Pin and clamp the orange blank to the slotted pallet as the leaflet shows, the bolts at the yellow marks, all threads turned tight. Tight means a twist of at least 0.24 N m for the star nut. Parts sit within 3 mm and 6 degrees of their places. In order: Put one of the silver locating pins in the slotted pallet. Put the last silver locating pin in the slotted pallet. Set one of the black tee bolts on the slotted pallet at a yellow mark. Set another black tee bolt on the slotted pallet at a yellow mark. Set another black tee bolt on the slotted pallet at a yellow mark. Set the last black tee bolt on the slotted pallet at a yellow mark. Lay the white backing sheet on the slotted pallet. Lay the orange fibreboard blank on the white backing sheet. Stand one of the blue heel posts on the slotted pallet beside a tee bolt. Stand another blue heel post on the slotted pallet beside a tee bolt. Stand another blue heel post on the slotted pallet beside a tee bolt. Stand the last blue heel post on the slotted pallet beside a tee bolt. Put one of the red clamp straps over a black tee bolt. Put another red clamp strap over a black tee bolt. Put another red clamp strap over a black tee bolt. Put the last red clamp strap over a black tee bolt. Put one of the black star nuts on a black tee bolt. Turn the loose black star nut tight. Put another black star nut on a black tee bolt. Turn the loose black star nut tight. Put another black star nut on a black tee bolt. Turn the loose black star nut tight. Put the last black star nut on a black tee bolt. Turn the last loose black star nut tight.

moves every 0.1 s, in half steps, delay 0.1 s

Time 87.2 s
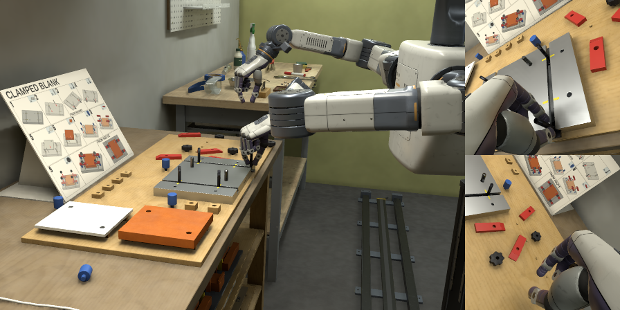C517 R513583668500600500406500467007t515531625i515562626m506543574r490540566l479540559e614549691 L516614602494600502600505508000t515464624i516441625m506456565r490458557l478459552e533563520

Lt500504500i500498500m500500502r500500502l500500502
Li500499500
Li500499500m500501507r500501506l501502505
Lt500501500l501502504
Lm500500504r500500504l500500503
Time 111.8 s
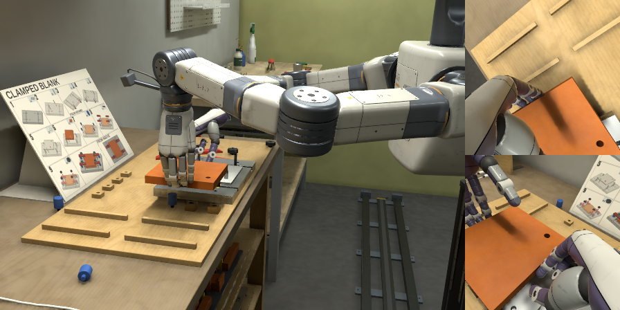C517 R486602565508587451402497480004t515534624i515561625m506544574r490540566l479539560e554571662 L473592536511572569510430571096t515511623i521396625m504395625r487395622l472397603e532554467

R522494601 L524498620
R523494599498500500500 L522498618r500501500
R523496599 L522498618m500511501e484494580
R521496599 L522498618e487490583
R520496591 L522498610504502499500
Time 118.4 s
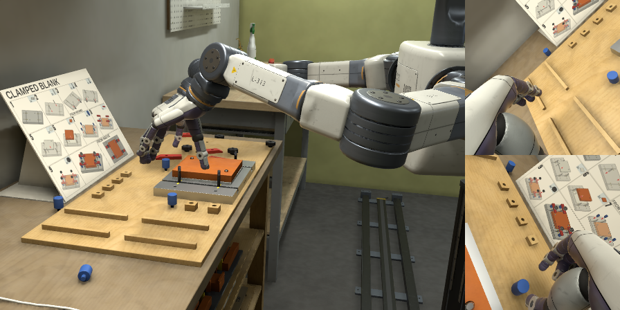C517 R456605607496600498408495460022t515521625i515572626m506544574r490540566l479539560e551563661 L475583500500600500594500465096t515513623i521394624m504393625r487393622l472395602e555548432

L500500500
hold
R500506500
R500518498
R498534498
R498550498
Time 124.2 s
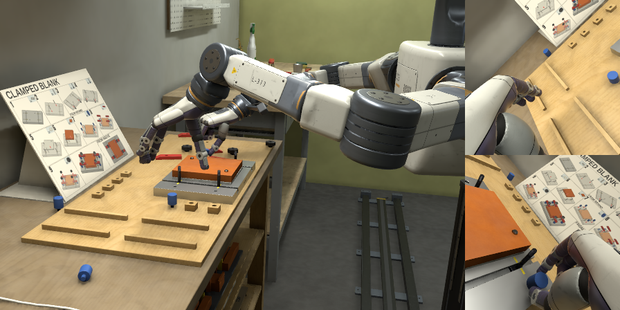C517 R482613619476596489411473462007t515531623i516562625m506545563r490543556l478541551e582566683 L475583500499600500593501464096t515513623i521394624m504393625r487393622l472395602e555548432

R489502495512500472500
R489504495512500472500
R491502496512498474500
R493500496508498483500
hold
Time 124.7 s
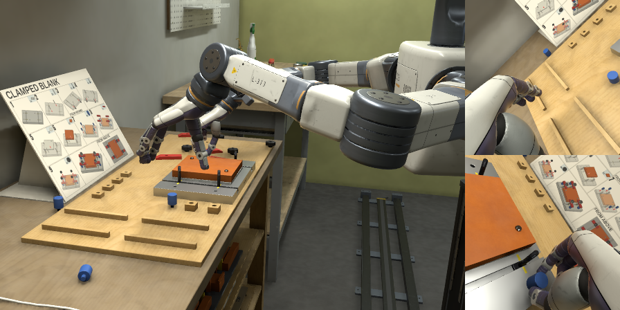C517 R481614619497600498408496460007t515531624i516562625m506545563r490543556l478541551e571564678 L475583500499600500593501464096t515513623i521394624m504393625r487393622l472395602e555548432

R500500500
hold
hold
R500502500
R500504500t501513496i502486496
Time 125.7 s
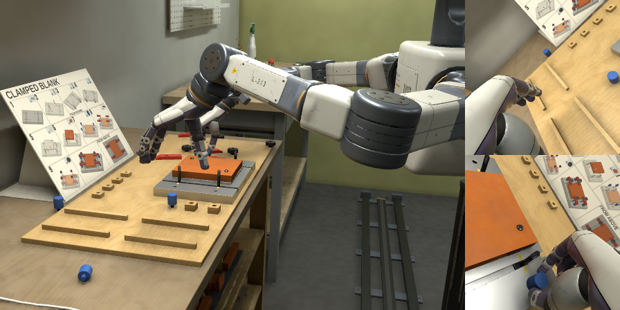C517 R481614619498600498408498460011t515529624i515565625m506545563r490543556l478541551e571564678 L475583500499600500593501464096t515513623i521394624m504393625r487393622l472395602e555548432

Rt500498500m500500501r500499501l500500501
Rt500498500i500502500m500499505r500497503
Ri500502500m500500506r500498506l501498505
Rt500498501i500502500m500499504r500500505l500499503
Rm500498504r500500504l501497504
Rm500498504l501498503
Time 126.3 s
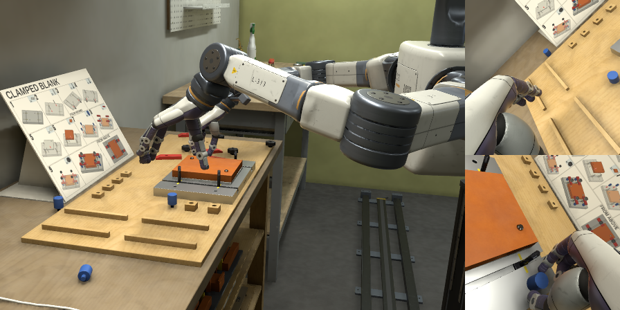C517 R481614619498600498408498460016t515525624i515568625m506544568r490541561l478540555e571564678 L475583500499600500593501464096t515513623i521394624m504393625r487393622l472395602e555548432

Rm500499504r500500502l501499503
Rr500500502
R500494500t500497500i499504500m500501502r500500502
R500480500r500500502l500500501
R499460496i500503500
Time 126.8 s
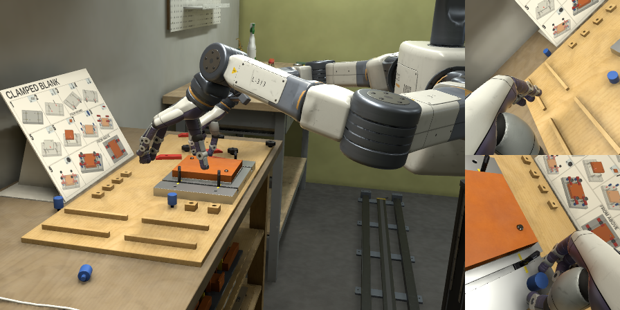C517 R481612619498600498408498460019t515523625i515571625m507543573r490541565l479539558e571564678 L475583500499600500593501464096t515513623i521394624m504393625r487393622l472395602e555548432

R498442489m500501501r500499501
R497440469l500501501
R493456441
R487476411500500500500
R483488385e432498446
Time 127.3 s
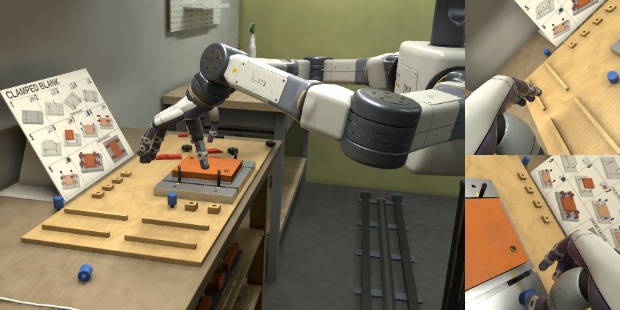C517 R480601610498600498408497460021t515522625i515572625m507544574r490540566l479539560e564562673 L475583500499600500593501464096t515513623i521394624m504393625r487393622l472395602e555548432

R480494370500500502500e427498434
R481496367
R483496367
R481494367500500502500
R481496367e436496401
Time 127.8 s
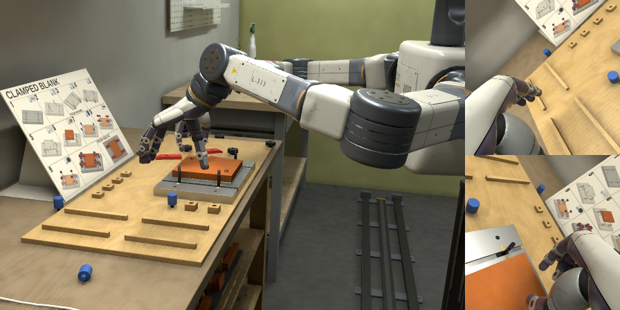C517 R475600578497600498408497460021t515522625i515572625m507544574r490540566l479539560e545562653 L475583500499600500593501464096t515513623i521394624m504393625r487393622l472395602e555548432

R482496365
R484494373
R484494381500500502500
R487502405499500504500
R490514434
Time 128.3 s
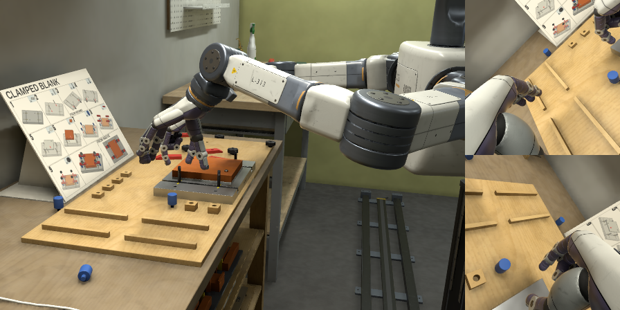C517 R470599546497600498408496460021t515522625i515572625m507544574r490540566l479539560e533561628 L475583500499600500593501464096t515513623i521394624m504393625r487393622l472395602e555548432

R495526466
R499530487
R500526498
Re500502500
R500504502
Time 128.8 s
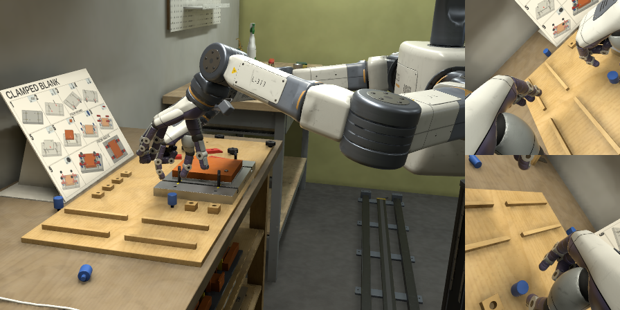C517 R469604539495600498408495460021t515522625i515572625m507544574r490540566l479539560e533564624 L475583500499600500593501464096t515513623i521394624m504393625r487393622l472395602e555548432

hold
R500500500
R500502500
R500512498
R500526498
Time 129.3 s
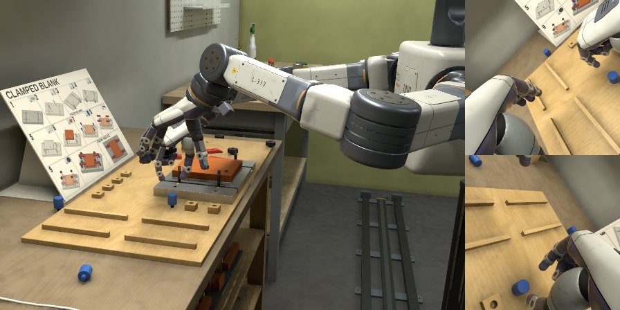C517 R469605539495600498408495460021t515522625i515572625m507544574r490540566l479539560e533564624 L475583500499600500593501464096t515513623i521394624m504393625r487393622l472395602e555548432

R498542498
R498552500
R498548500
R500536500
R500520500
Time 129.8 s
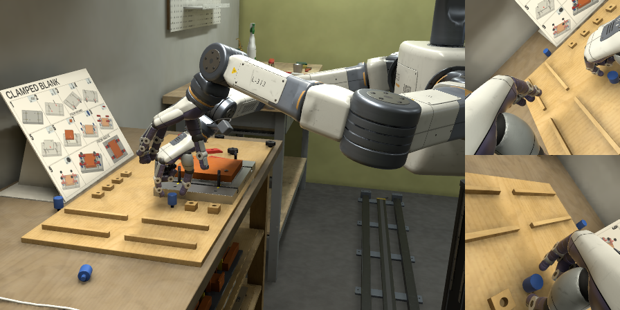C517 R468616539495600498408495460021t515522625i515572625m507544574r490540566l479539560e534570623 L475583500499600500593501464096t515513623i521394624m504393625r487393622l472395602e555548432

hold
hold
Rt501506500i500495500
hold
Rt500506500
Rt500504500i500495500
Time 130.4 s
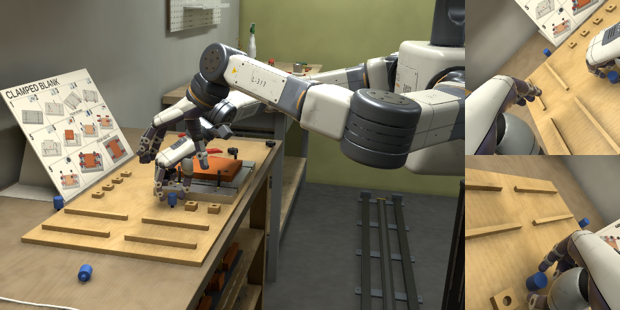C517 R468617539495600498408495460014t515527625i515568625m507544574r490540566l479539560e534571623 L475583500499600500593501464096t515513623i521394624m504393625r487393622l472395602e555548432

Rt500504499i500496499l500500499
Rt500501500i500497500l501500500
Rt500506499i500495499m500500499r500500499l500500499
Rt501513497i502488497m500500497r500500497l500500497
Rt502520494i503482494l500500497
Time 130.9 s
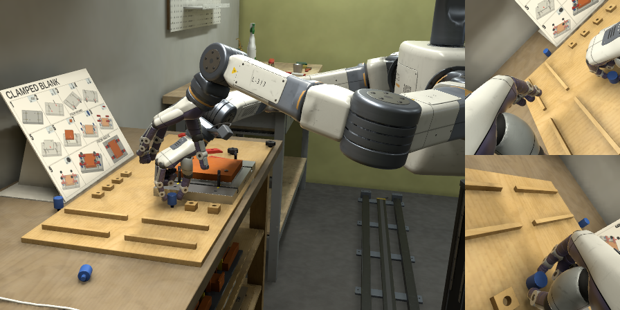C517 R468617539495600498408495460008t515530624i515564625m507544574r490540566l479539559e534571623 L475583500499600500593501464096t515513623i521394624m504393625r487393622l472395602e555548432

Rm500500497r500500497
Rt502519493i503481493m500500497r500500497l501501498
Rm500500497l501501498
Rm500500497r500500497l501501498
Rt502518494m500500497r500500497l500500498
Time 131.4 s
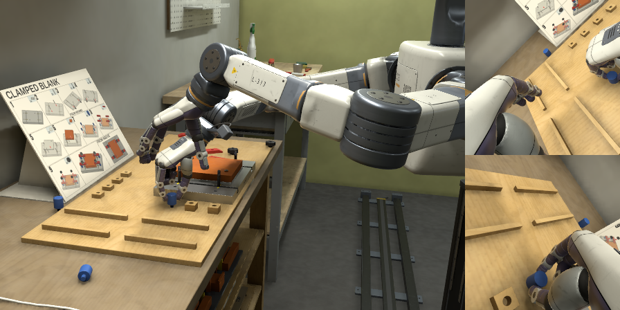C517 R468617539495600498408495460006t515533624i517563625m507544569r490540561l479540555e534571623 L475583500499600500593501464096t515513623i521394624m504393625r487393622l472395602e555548432

hold
Rm500500497r500501498l500500498
R500494500
R500480500m500500497r500501498l500501498e494480499
R500456500e494472501
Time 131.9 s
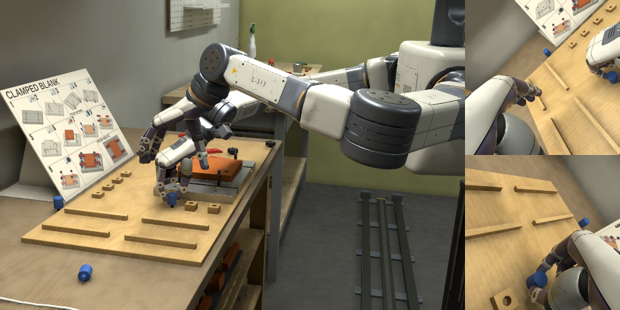C517 R468616539495600498408495460006t515533624i517563625m507544565r491541558l479540552e534569623 L475583500499600500593501464096t515513623i521394624m504393625r487393622l472395602e555548432

R500428500e492460500
R505418507t503518494m500501499r499502499l500501499
R512422521500500502500
R524448547499500504500
R538474576496500507500
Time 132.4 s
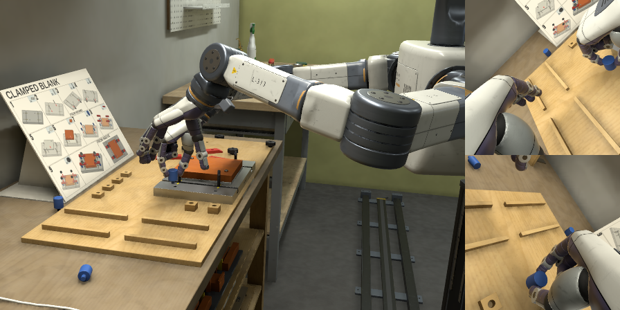C517 R470599542494600497408494460006t515532624i517563625m507545563r490542556l478542551e534561629 L475583500499600500593501464096t515513623i521394624m504393625r487393622l472395602e555548432

R551492602495500511500
R560500616493500513500e561510629
R565502621493500513500e577506632
R566504624493500511500
R566502624495500511500
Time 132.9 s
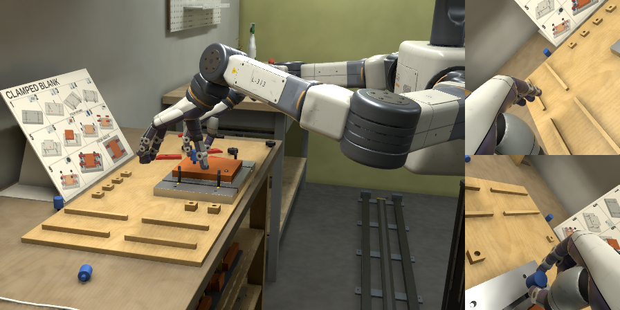C517 R483597568483598493410482461007t516532624i517563625m507545563r490542556l478542551e551564660 L475583500499600500593501464096t515513623i521394624m504393625r487393622l472395602e555548432

R565502621495500511500
R564504623495500513500
R564504623493500513500
R562506617493500511500
R555508603496500509500
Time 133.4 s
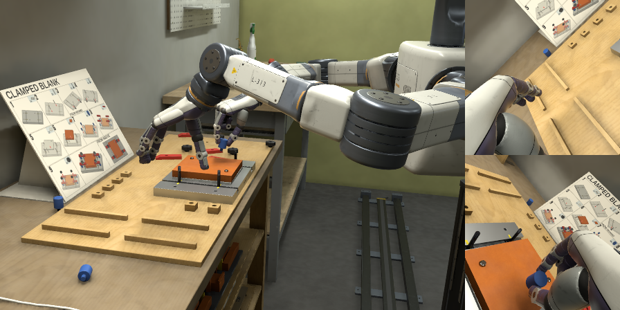C517 R500598599472595488412470463007t516532624i517563625m507545563r490542556l478542551e585561685 L475583500499600500593501464096t515513623i521394624m504393625r487393622l472395602e555548432

R543522582496498507500
R527544551497498505500
R512554527
R504548509
R499530504
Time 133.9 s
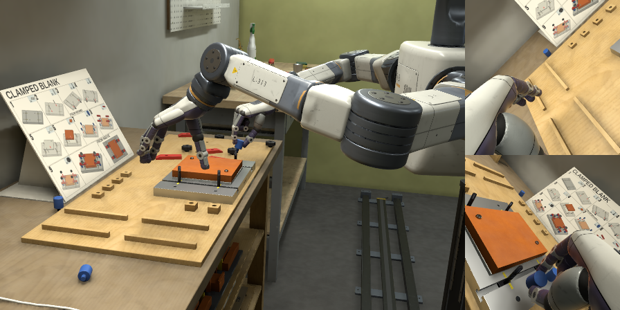C517 R508606614467593485414464463007t516532624i517563625m507545563r490542556l478542551e601558690 L475583500499600500593501464096t515513623i521394624m504393625r487393622l472395602e555548432

R500514500t504518494i502482494r500501500
hold
hold
hold
R500506500
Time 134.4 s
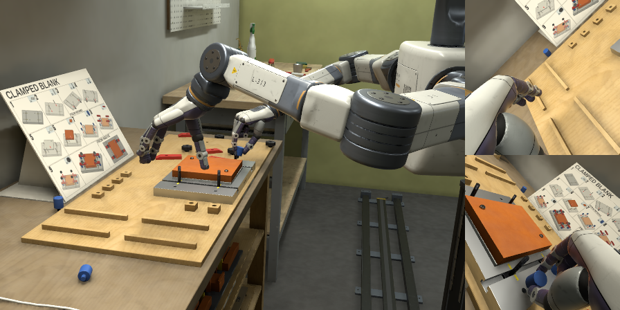C517 R508609614467593485414464463007t517532624i516563625m507545563r490543556l478542551e601559690 L475583500499600500593501464096t515513623i521394624m504393625r487393622l472395602e555548432

R502510502
R502514502
R500512502
R500510500498500500500
R500508500
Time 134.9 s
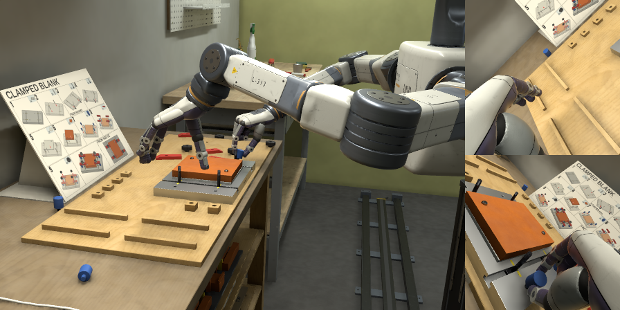C517 R508611614467593485414464463007t517532624i516563625m507545563r490543556l478542551e601559690 L475583500499600500593501464096t515513623i521394624m504393625r487393622l472395602e555548432

R502508500
R504504501
R503504503
R502506502502500498500
R496504499507500489500
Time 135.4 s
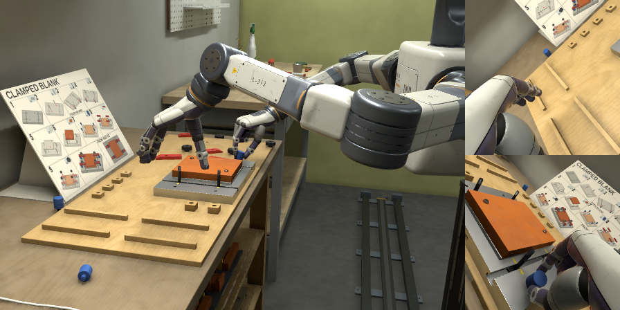C517 R508612614468593485414464463007t517532624i516563625m507545563r490543556l478542551e601559690 L475583500499600500593501464096t515513623i521394624m504393625r487393622l472395602e555548432

R493500496509500477500e465500492
R491500496511500472500t501518494i502481493e457500490
R489500495512500472500e450498487
R489502493512500472500
R489502493512500476500
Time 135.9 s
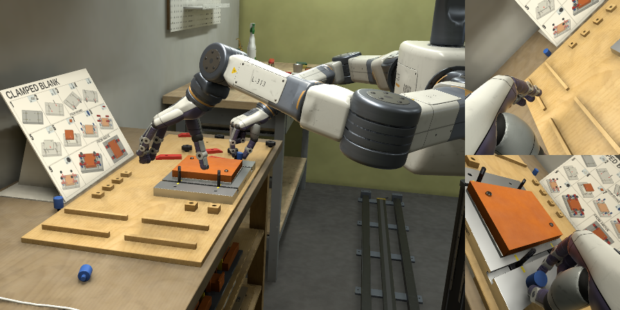C517 R507613614486599493409485461007t517532624i515563625m507545563r490543556l478542551e591559687 L475583500499600500593501464096t515513623i521394624m504393625r487393622l472395602e555548432

R493502496508500483500
hold
hold
hold
R500502500
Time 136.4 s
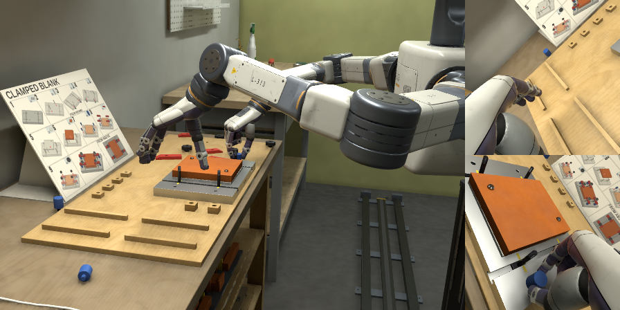C517 R506613614496600497408495461007t517532624i515563625m507545562r490543556l478542551e586560686 L475583500499600500593501464096t515513623i521394624m504393625r487393622l472395602e555548432

R500504500t500514496i502486496
Rt500505499i501495499
Rt500499500i500501500
Rt501497500i500503500
Rt501496500i500504500
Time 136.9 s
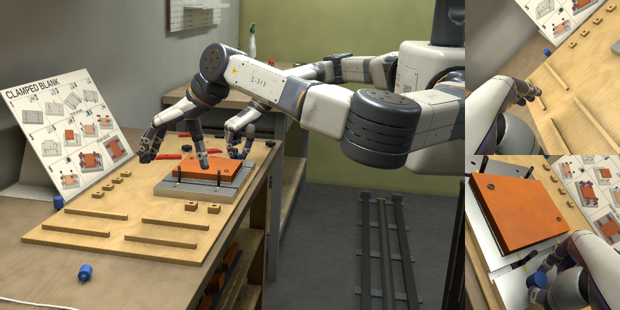C517 R506614614496600497408495461010t516530624i515565625m507545563r490543556l478542551e587560686 L475583500499600500593501464096t515513623i521394624m504393625r487393622l472395602e555548432

hold
Rt500496500m500499502r500499501l500499501
Rt499497500m500499506r500500503
Rm500498507r500499505l501498505
Rt499499500i500501500m500499507r500497505l501499503
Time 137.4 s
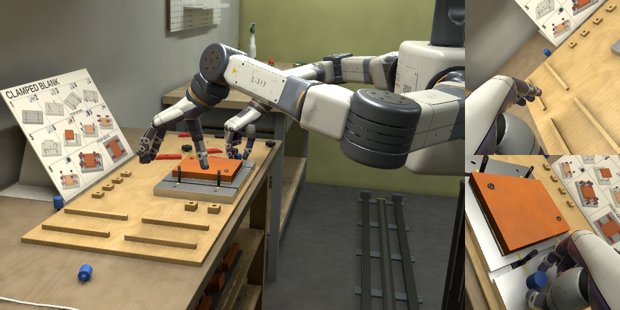C517 R506614614496600497408495461015t517526624i515568625m507544566r490543558l478541552e587560686 L475583500499600500593501464096t515513623i521394624m504393625r487393622l472395602e555548432

Rt499499500m500500502r500498506l501498506
Rm499500502r500500503
Rm499500502r500501503l500499504
Rt499500500r500500502
Rm500500502
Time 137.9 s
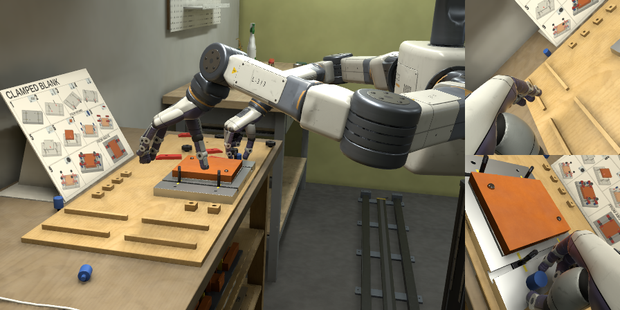C517 R506614614496600497408495461016t515525624i515569625m506543572r490541565l478539559e587560686 L475583500499600500593501464096t515513623i521394624m504393625r487393622l472395602e555548432

Rm500501502
R500492500
R500480500
R500458500
R500434500
R500414500
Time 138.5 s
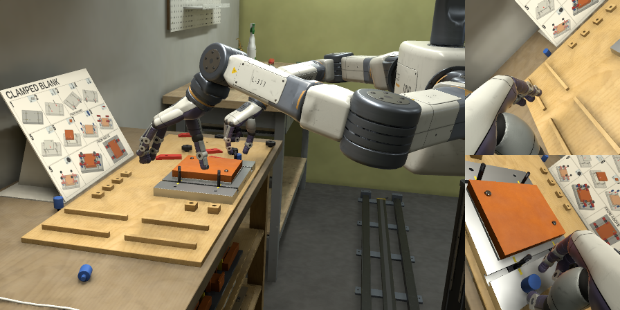C517 R506606614496600497408495461017t515525624i515569625m506543574r490541566l478539559e587558686 L475583500499600500593501464096t515513623i521394624m504393625r487393622l472395602e555548432

R500402500
R500412500
R500436500
R500464500
hold
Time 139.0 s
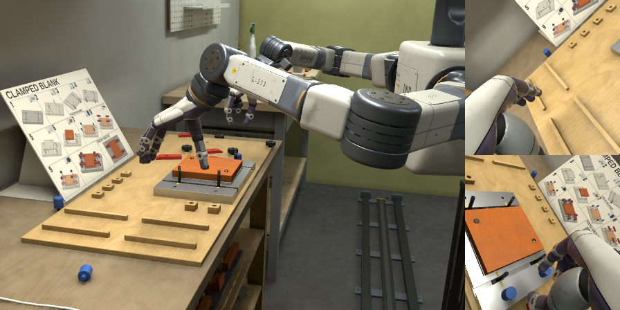C517 R506588614496600497408495461017t515525624i515569625m506543574r490541566l478539559e585554686 L475583500499600500593501464096t515513623i521394624m504393625r487393622l472395602e555548432

hold
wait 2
L500500498 B500500499
L501500494500498500500 B500500498
L504500491 B500500496
L505500489500498500500 B500500495
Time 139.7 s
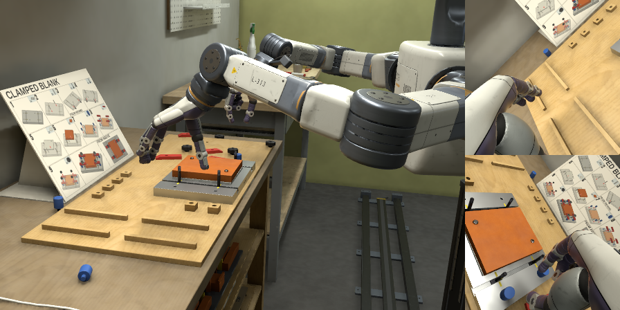C517 R507587614496600497408495461017t515525624i515569625m506543574r490541566l478539559e586554686 L475583500499600500594501465096t515513623i521394624m504393625r487393622l472395602e555548432

L505500485500498500500 B500500494
L506500483500496500500 B500500493
L506500481500496500500 B500500491
L507500479500496498500 B500500490
L508500475500496498500 B500500489
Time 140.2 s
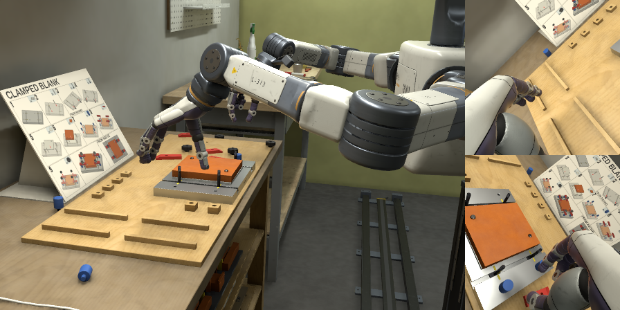C517 R509587618496600497407495464017t515525624i515569625m506543574r490541566l478539559e590554687 L475583500500600500594500465096t515513623i521394624m504393625r487393622l472395602e554548431

L511500472500494500500 B500500489
L511502470500494500500 B500500487
L512500466500494500500 B500500486
L512500466500494500500 B500500485
L512500464500492500500 B500500484
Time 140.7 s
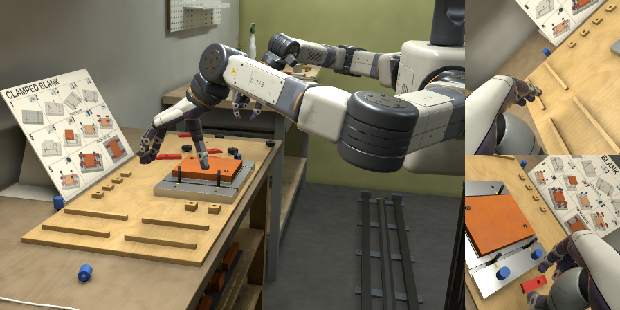C517 R513587625496600497405495469017t515525624i515569625m506543574r490541566l478539559e597554689 L475583500500600500594501465096t515513623i521394624m504393625r487393622l472395602e553549430

L513500460498492500500 B500500483
L514500458498494500500 B500500482
L514500456500492500500 B500500482
L516500456500492500500 B500500481
L516500455500492500500 B500500480
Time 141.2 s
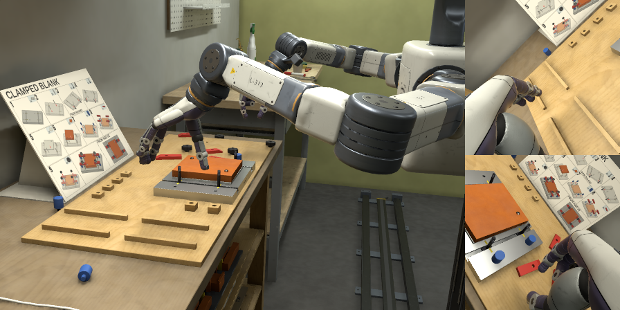C517 R518587632496600498403495475017t515525624i515569625m506543574r490541566l478539559e607554691 L475583500500600500594500465096t515513623i521394624m504393625r487393622l472395602e553549430

L517500453500492500500 B500500479
L518500449500490500500 B500500478
L518500449500490500500 B500500478
L518500447500490500500 B500500477
L518500447500490500500 B500500477
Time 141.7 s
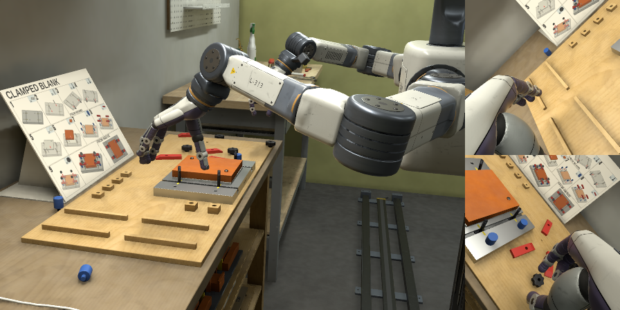C517 R525587641495600498402495483017t515525624i515569625m506543574r490541566l478539559e619554693 L475583500499600500594501465096t515513623i521394624m504393625r487393622l472395602e552550429

L519500445500490500500 B500500476
L521500445500490500500 B500500476
L521500445500490500500 B500500476
L519500443500490498500 B500500476
L519500443500490498500 B500500475
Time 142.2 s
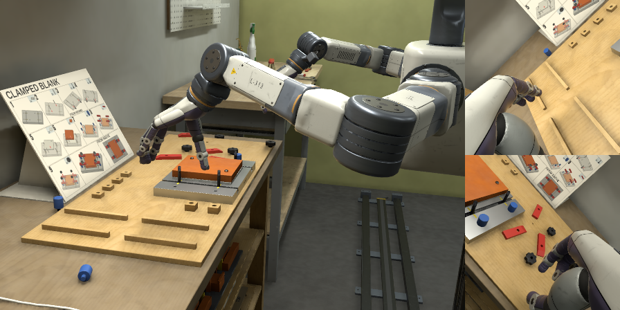C517 R535587651495600498400495493017t515525624i515569625m506543574r490541566l478539559e632554693 L475583500500600500594500465096t515513623i521394624m504393625r487393622l472395602e552550429

L522500441500488500500 B500500474
L522500441500488500500 B500500475
L522500441500490500500 B500500475
L521500443500490500500 B500500475
L519500443498490500500 B500500475
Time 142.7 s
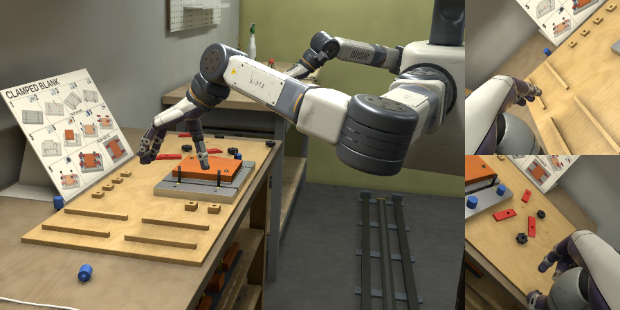C517 R544587659495600499400495502017t515525624i515569625m506543574r490541566l478539559e645554693 L475583500500600501594501465096t515513623i521394624m504393625r487393622l472395602e553550430

L519500443498488500500 B500500475
L519500443500488500500 B500500475
L521500443500490500500e548502478 B500500476
R500498498 L521500443500490500500e548506478 B500500476
L520500447500490500500e545508482 B500500477
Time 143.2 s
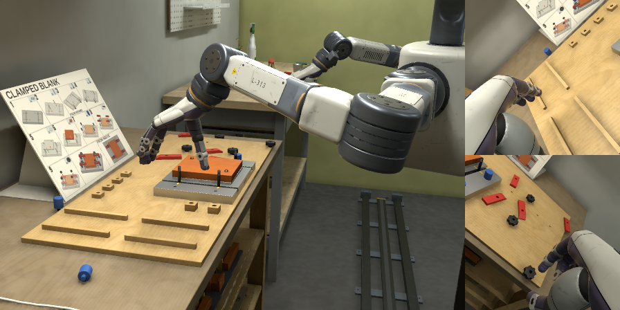C517 R554587667495600499401495511017t515525624i515569625m506543574r490541566l478539559e659554691 L475583500499600500594501465096t515513623i521394624m504393625r487393622l472395602e555550432

L518500447500490500500 B500500477
L518500449500490500500 B500500478
L518500449500490500500 B500500478
L517500451500492498500 B500500478
L517500451500492498500 B500500479
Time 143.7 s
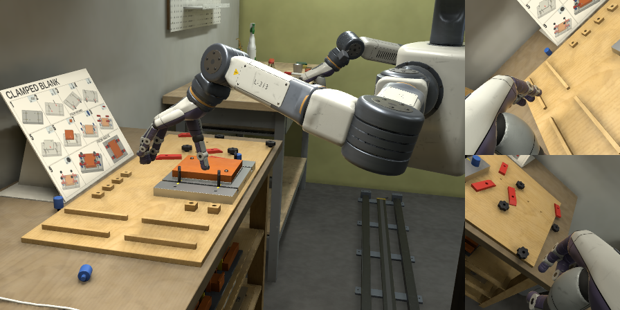C517 R566587674495600500402495520017t515525624i515569625m506543574r490541566l478539559e670554688 L475583500500600500594500465096t515513623i521394624m504393625r487393622l472395602e556551433

L515500454500492500500 B500500480
L516500456500492500500 B500500481
L514500458500492500500 B500500482
L514500458498492500500e537506492 B500500483
L513500462498492500500e533508489 B500500483
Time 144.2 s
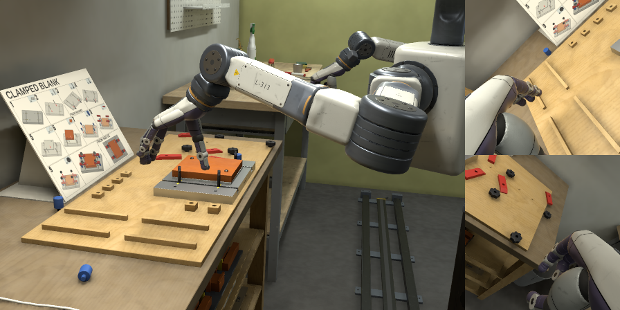C517 R573587677495600500404495526017t515525624i515569625m506543574r490541566l478539559e680554685 L475583499500600500594500465096t515513623i521394624m504393625r487393622l472395602e558551435

L512500464500494500500e530506493 B500500484
L512500466500494500500e530506493 B500500485
L511500468500494500500 B500500486
R500500500 L511500472500494500500 B500500488
L510500476 B500500489
